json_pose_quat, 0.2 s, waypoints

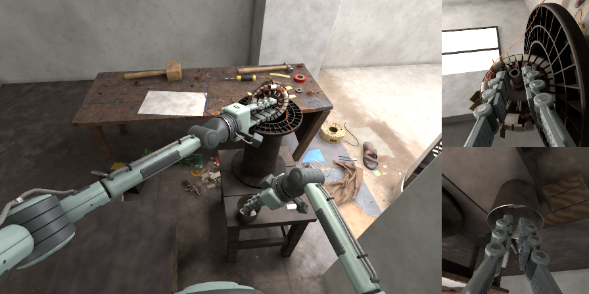R 526 -137 442, 29 39 -88, -74 67 5, 8. L 699 -199 678, 59 -79 -14, -20 3 -98, 21. Camera 149 -8 1091, 70 -7 -71, -9 -100 0
{"right": {"position": [0.526, -0.137, 0.442], "rotation": [0.215, -0.388, 0.888, 0.123], "gripper": 0.008}, "left": {"position": [0.699, -0.199, 0.678], "rotation": [0.160, -0.289, 0.698, -0.636], "gripper": 0.021}}

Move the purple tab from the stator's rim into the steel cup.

{"right": {"position": [0.516, -0.151, 0.478], "rotation": [0.215, -0.389, 0.887, 0.124], "gripper": 0.022}, "left": {"position": [0.693, -0.193, 0.679], "rotation": [0.160, -0.289, 0.697, -0.636], "gripper": 0.027}}
